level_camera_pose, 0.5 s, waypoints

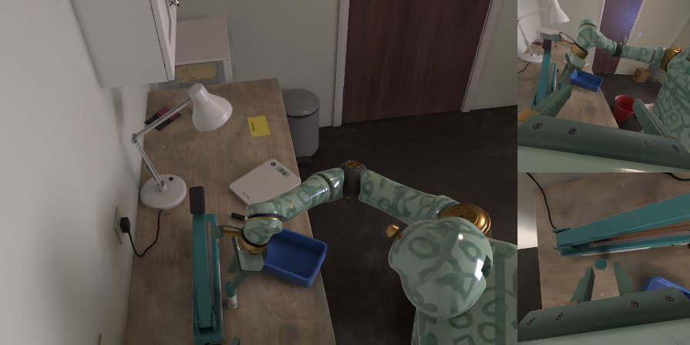R -127 1054 699, -41 91 -10, -20 1 98, 35. L -44 914 434, 31 24 92, 95 -4 -31, 110. Camera 1173, -4 71 71, 100 6 0
R468764425459591490480501598035 L489729359531524592595496469110

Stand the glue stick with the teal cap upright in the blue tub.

L489737359531524592595496469110
